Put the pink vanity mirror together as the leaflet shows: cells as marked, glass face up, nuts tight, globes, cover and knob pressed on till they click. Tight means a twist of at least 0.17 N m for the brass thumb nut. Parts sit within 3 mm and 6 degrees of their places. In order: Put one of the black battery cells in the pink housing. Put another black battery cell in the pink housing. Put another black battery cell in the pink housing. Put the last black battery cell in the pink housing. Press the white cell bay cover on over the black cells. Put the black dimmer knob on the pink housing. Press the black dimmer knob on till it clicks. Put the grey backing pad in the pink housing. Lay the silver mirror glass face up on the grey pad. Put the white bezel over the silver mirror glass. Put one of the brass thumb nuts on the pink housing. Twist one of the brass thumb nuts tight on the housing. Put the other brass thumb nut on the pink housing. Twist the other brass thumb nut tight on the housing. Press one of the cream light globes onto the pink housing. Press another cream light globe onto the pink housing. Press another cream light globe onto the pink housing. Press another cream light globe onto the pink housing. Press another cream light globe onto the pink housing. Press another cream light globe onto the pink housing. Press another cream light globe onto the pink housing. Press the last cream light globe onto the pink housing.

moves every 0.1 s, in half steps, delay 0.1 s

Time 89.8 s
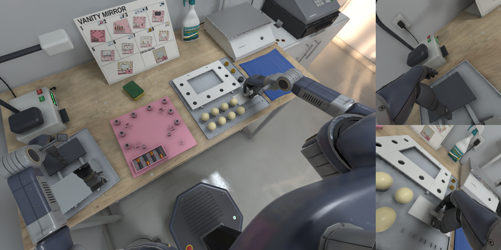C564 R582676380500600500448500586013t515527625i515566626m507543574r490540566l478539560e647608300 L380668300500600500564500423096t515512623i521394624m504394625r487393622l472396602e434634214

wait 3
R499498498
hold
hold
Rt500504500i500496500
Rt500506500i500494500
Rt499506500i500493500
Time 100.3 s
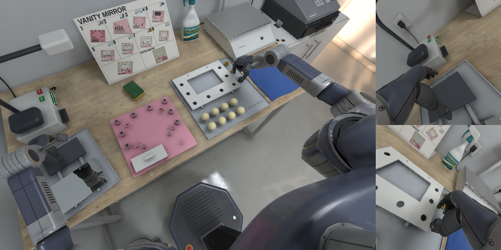C564 R572667402499600499449500586025t515519624i516575626m506543574r490540566l479539560e634611319 L380668300500600500564500423096t515512623i521394624m504394625r487393622l472396602e434634214

R534516518e497506499
R513512505
R504502498
hold
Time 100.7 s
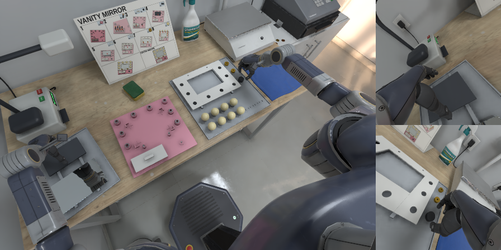C564 R578669406500600500449500586025t515519624i516575626m506543574r490540566l479539560e634612318 L380668300500600500564500423096t515512623i521394624m504394625r487393622l472396602e434634214

hold
R499500498
hold
R499510498
R499528498503498501500
R497538499
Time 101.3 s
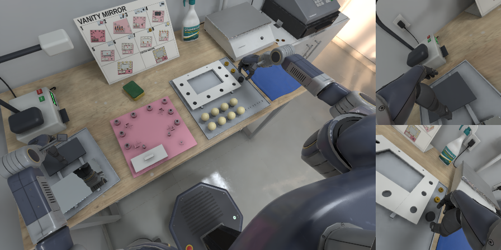C564 R578670406500600500449500586025t515519624i516575626m506543574r490540566l479539560e634612318 L380668300500600500564500423096t515512623i521394624m504394625r487393622l472396602e434634214

R500532500500500500500
R501520497
R501508497
hold
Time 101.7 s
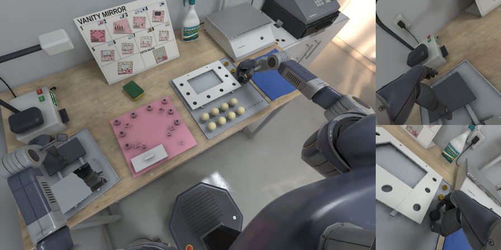C564 R578677406500600500448500586025t515519624i516575626m506543574r490540566l479539560e632616318 L380668300500600500564500423096t515512623i521394624m504394625r487393622l472396602e434634214

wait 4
R499498498
hold
hold
hold
Rt500505500i500495500
hold
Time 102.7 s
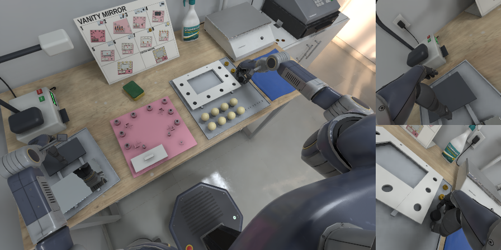C564 R578677406500600500448500586025t515519624i516574626m506543574r490540566l479539560e632616318 L380668300500600500564500423096t515512623i521394624m504394625r487393622l472396602e434634214

Ri500495500
Rt499503500i499495500
R499500498t499503500i499495500
Rt500503500i500494500
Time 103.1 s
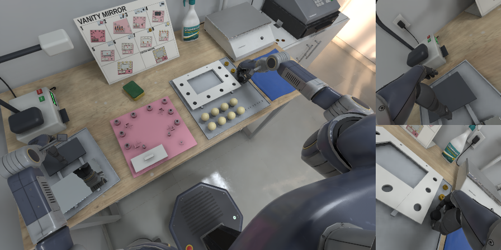C564 R578677406500600500448500586016t515524624i515568626m506543574r490540566l479539560e632616318 L380668300500600500564500423096t515512623i521394624m504394625r487393622l472396602e434634214

Ri500496499
Rt501509498i501490497m500500498r500500498l500501498
Rt501515496i502485495m500500497r500500497l501500497
Rt502518495i503483495m500500497r500500497l501500497
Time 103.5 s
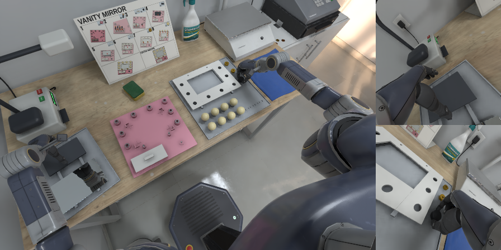C564 R577677406500600500448500586014t515525624i515565625m506543573r490540564l479539558e632616318 L380668300500600500564500423096t515512623i521394624m504394625r487393622l472396602e434634214

R501498497t502519495i503482495m500500497r500500497l501501497
Ri503482494m500500497r500500497l501500498
R501486497i503481494m500500497r500500497l500500498
R498466496t502519495m500500497r500501497l500500498e507480506
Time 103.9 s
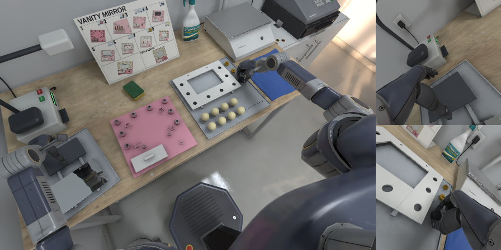C564 R577677406500600500448500586013t515526624i516565625m506544569r490540561l479540555e632616318 L380668300500600500564500423096t515512623i521394624m504394625r487393622l472396602e434634214

R481454486t502520494m500500497l500500498e509474507
R451454467m500500497r500501498l500501498e505480507
R422468450m500500497r500501498e496492510
R408484442e485502515
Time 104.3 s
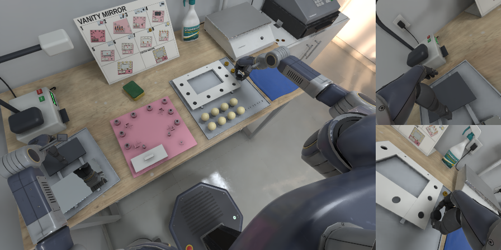C564 R570668401500600501448499586013t515526624i516565626m506544565r490541558l479540552e634612318 L380668300500600500564500423096t515512623i521394624m504394625r487393622l472396602e434634214

R402496438i502481493m500501498r499501499l500501499e476512519
R399498437500502500500e467516525
R402498433e461520525
R404498428e456522525
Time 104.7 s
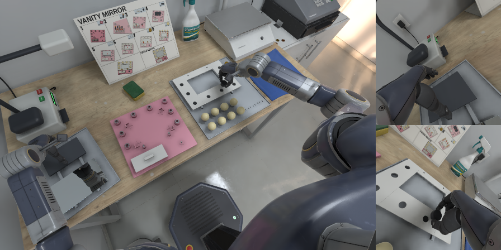C564 R548667388500600501449499586013t515526624i516565625m506545563r490542556l478541551e630614322 L380668300500600500564500423096t515512623i521394624m504394625r487393622l472396602e434634214

R411498423e454522524
R416500416e451522523
R423500411e448524520
R428498407e444526517
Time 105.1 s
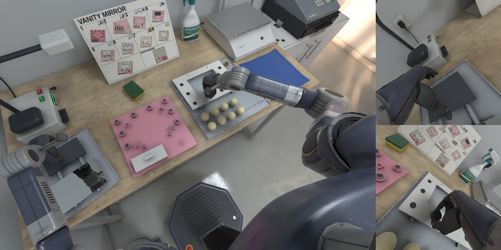C564 R528667371500600501449499586013t515526624i516565625m506545563r490542556l478541551e620619327 L380668300500600500564500423096t515512623i521394624m504394625r487393622l472396602e434634214

R434498402e441526514
R443500396e440526512
R450500393498502501500e437528510
R454498391e431528506
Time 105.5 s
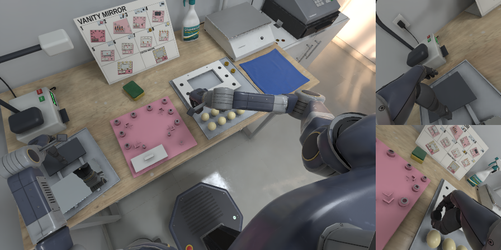C564 R513667349500600501449499586013t515526624i516565625m506545563r490542556l478541551e608625330 L380668300500600500564500423096t515512623i521394624m504394625r487393622l472396602e434634214

R458498392e425526502
R462500395e419524498
R466502406e421522494
R471504421
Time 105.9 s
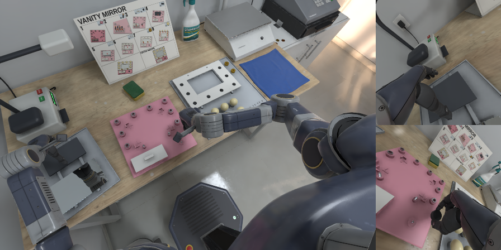C564 R504667325500600500450500587013t515526624i516565625m506545563r490542556l478541551e591631331 L380668300500600500564500423096t515512623i521394624m504394625r487393622l472396602e434634214

R480510443
R490518467
R496516486
R500508496500500500500
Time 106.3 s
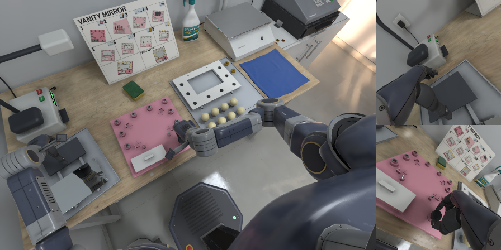C564 R499670315500600500450500587013t515526624i516565625m506545563r490542556l478541551e581635329 L380668300500600500564500423096t515512623i521394624m504394625r487393622l472396602e434634214

hold
hold
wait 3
R505500502
hold
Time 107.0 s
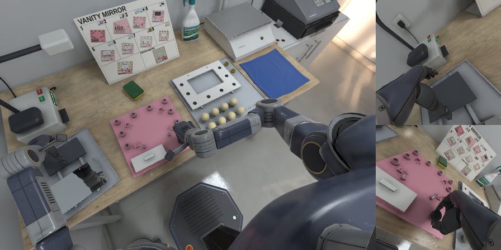C564 R499671314500600500450500587013t515526624i516565625m506545563r490542556l478541551e580635328 L380668300500600500564500423096t515512623i521394624m504394625r487393622l472396602e434634214

hold
hold
R502504499497500497500
R503510501494500496500
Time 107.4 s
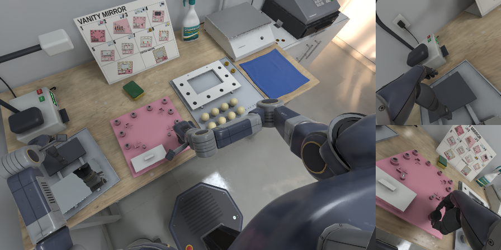C564 R499671315500600500450500587013t515526624i516565625m506545563r490542556l478541551e581635328 L380668300500600500564500423096t515512623i521394624m504394625r487393622l472396602e434634214

R503514501
R502514499
R502512499
R504510498
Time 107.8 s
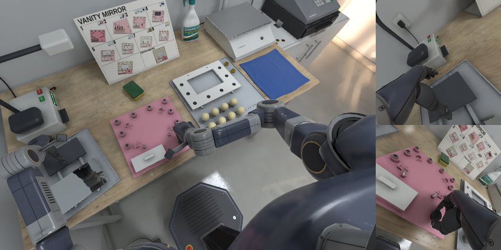C564 R499674315502600497450503587013t515526624i516565625m506545563r490542556l478541551e582636328 L380668300500600500564500423096t515512623i521394624m504394625r487393622l472396602e434634214

R504510498
R502510499
R504514498
R504516498e501498502
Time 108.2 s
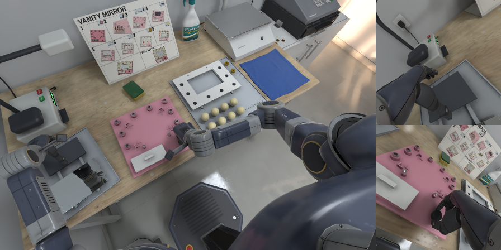C564 R499675315501600498450503587013t515526624i516564625m506545563r490542556l478541551e582637327 L380668300500600500564500423096t515512623i521394624m504394625r487393622l472396602e434634214

R504516500
R504516500
Ri502484495r500501499
hold
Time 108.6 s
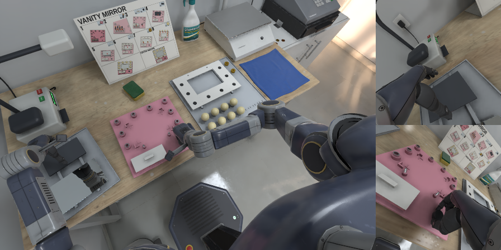C564 R499677315501600498450502587012t516527624i516563624m506545563r490542556l478541551e582636327 L380668300500600500564500423096t515512623i521394624m504394625r487393622l472396602e434634214

R506504499
R507498501
R507492501
R506490499
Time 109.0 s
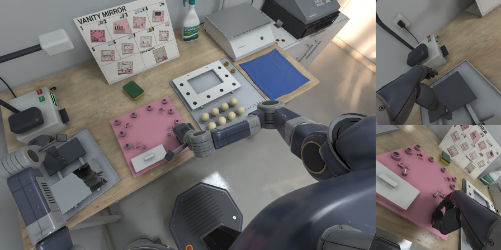C564 R499676315501600497450503586012t517527624i515563625m506545563r490543556l478541551e582636327 L379668300500600500564500423096t515512623i521394624m504394625r487393622l472396602e434634214

R504492500
hold
Rt499518495i503482494
hold
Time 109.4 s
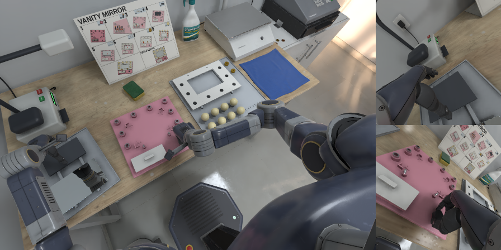C564 R499675315502600497450503587011t517528624i515564625m506545563r490543556l478541551e582636327 L380668300500600500564500423096t515512623i521394624m504394625r487393622l472396602e434634214

hold
hold
R504502500
R504504500
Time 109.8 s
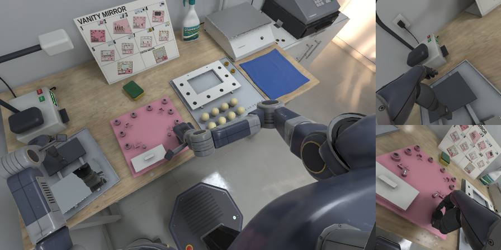C564 R499675315502600497450503587011t517528624i515564625m506545563r490543556l478541551e582636327 L380668300500600500564500423096t515512623i521394624m504394625r487393622l472396602e434634214

hold
R504502500
hold
hold
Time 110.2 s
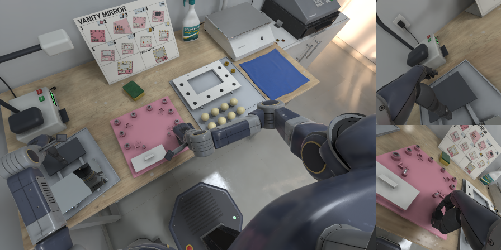C564 R499676315502600497450503587011t517528624i515564625m506545563r490543556l478541551e582636327 L380668300500600500564500423096t515512623i521394624m504394625r487393622l472396602e434634214

hold
Rt499509498i501491498
Rt500499500i500499500
Rt500499500i500501500
Rt500498500i500502500
R504500500t500497500i500503500
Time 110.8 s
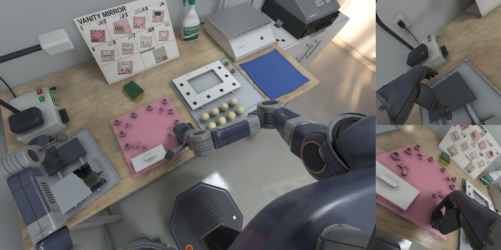C564 R499676315502600497450503587014t517526624i515566625m506545563r490543556l478541551e582636327 L380668300500600500564500423096t515512623i521394624m504394625r487393622l472396602e434634214

Rt499493500i500508500m500500502r500499502l500499502
Rt498493500i500508500m500499506r501497503l500499504
Rt499496500i500505500r500498506l500499503
Rt499499500m500500506r500499504l501499505
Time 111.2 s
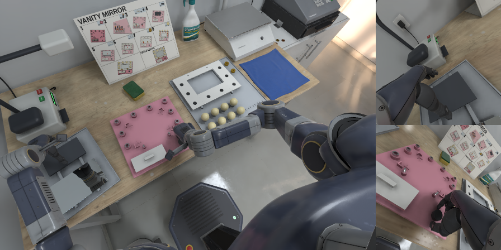C564 R499676315502600497450503587025t516519624i515574625m506544567r490541558l478540554e582636327 L380668300500600500564500423096t515512623i521394624m504394625r487393622l472396602e434634214

Rm500500506
R504488498r500500502l501499504
R504470498r500500502l500500502
R504460500503500501500m500500501r500500502
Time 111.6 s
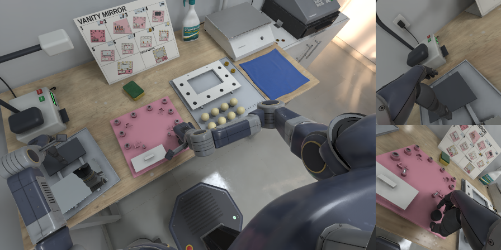C564 R500674315502600497450503587025t515519624i515575625m506543573r490540563l479539559e582636327 L380668300500600500564500423096t515512623i521394624m504394625r487393622l472396602e434634214

R506464504505500502500r500500502
R505474502503500503500r500500502e498488510
hold
hold
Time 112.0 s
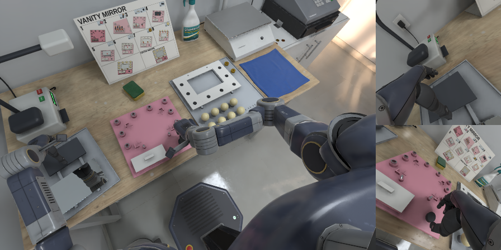C564 R500667315500600500450500587025t515519624i515575625m506543574r490540565l478539559e581634329 L380668300500600500564500423096t515512623i521394624m504394625r487393622l472396602e434634214

R503500501
hold
Rt504502501i500504500m500500501
Rt528516498i500516500m499500514r500499505l501500501
Rt548537486i504543491m497529546r498509535l500500516
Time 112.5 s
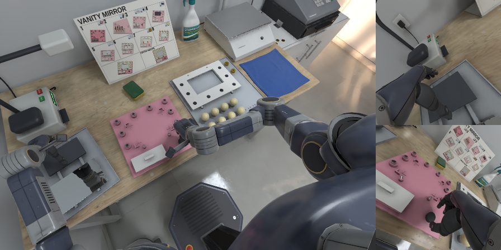C564 R500667316500600500450501587025t519520625i515577626m506543575r490540566l478539559e581634329 L380668300500600500564500423096t515512623i521394624m504394625r487393622l472396602e434634214

Rt546556468i507556478m497582544r494551554l493521540
Rt518562457i509544476m499601512r492595530l482564536
Rt492549464i508523483m501572484r494586498l482576510
Rt486528478i505510490r499546481l488554488
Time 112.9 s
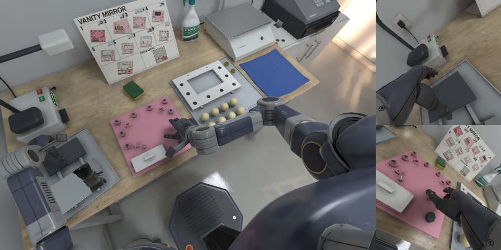C564 R500667316500600500450500587035t571585587i523636604m503634618r483613619l466582605e581634329 L380668300500600500564500423096t515512623i521394624m504394625r487393622l472396602e434634214

Rt493509492i501501500m500505496r501512491l497519488
Rt499494505i494478518m499478513r501494504l499503497
Rt495479513i490445529m499430514r502456516l502480511
Rt484466513i493421521m502405479r505415496l511440507
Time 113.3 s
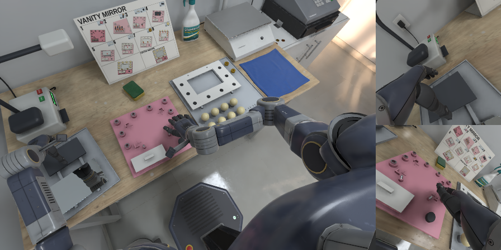C564 R500667316500600500450500587016t559598579i522628612m503631619r483631609l460616592e581634329 L380668300500600500564500423096t515512623i521394624m504394625r487393622l472396602e434634214

Rt471458502i498431505m503429453r507418459l517427477
Rt470463494i501458496m503471457r505455448l513449460
Rt482478494i501486497l509484468
Rt492490497i500497499m500499494
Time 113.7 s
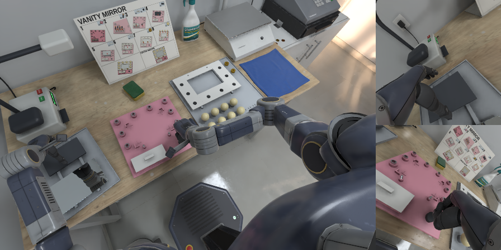C564 R500667316500600500450500587000t529550584i517550625m506544578r490540572l476538569e581634329 L380668300500600500564500423096t515512623i521394624m504394625r487393622l472396602e434634214

Rt496498498r500500497l501500495
R504504498t497498499l500501496
R504512498501500502500t497499499
R504514498t499500499
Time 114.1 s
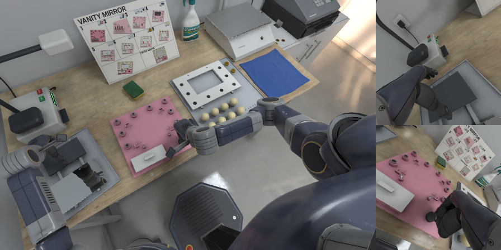C564 R500668316500600500450500587000t522544581i517547624m506544575r490540566l478539561e581634329 L380668300500600500564500423096t515512623i521394624m504394625r487393622l472396602e434634214

R504514498
R504512498502500499500
R503510501
R502510499
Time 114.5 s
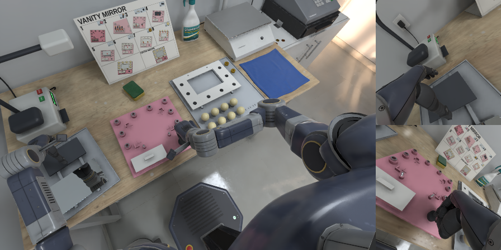C564 R500671316500600501450499587000t521544580i517546624m506544575r490540566l478539560e582635328 L380668300500600500564500423096t515512623i521394624m504394625r487393622l472396602e434634214

R504510498
R504512498i500502501
R504516498
R506518498i500503501
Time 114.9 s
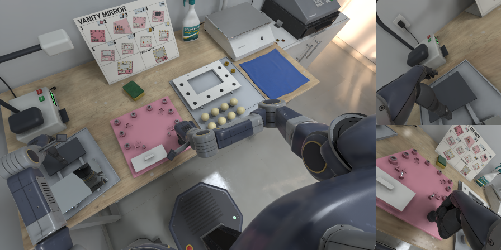C564 R500672316499600501450498587000t521544580i518545624m506544575r490540566l478539560e583635328 L380668300500600500564500423096t515512623i521394624m504394625r487393622l472396602e434634214

R505516496i499504501
R504512494i499505502
R505506496i499506502
R505498496
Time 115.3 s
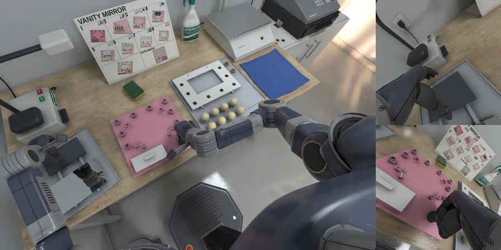C564 R500672316499600501450499587000t522544580i518546624m506544575r490540566l478539560e583636328 L380668300500600500564500423096t515512623i521394624m504394625r487393622l472396602e434634214

R505490496i499505502
R504480498
R502472499i500499500e491488510
R504474498i500497499
